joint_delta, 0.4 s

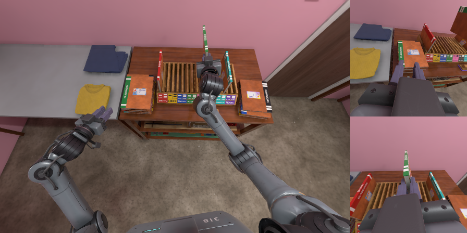R joints 24 11 -31 108 54 -56 -25, 656 -217 343, 93 -22 -30, -16 -97 20, 12. L joints -6 12 26 129 -67 -37 47, 495 273 255, 83 -34 -44, -37 -93 0, 28. Torso joints 462. Base. Camera 215 -8 789, 36 -5 -93, -14 -99 0

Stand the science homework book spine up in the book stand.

R475435594389303581702488 L500500499499500500500500 B500500500
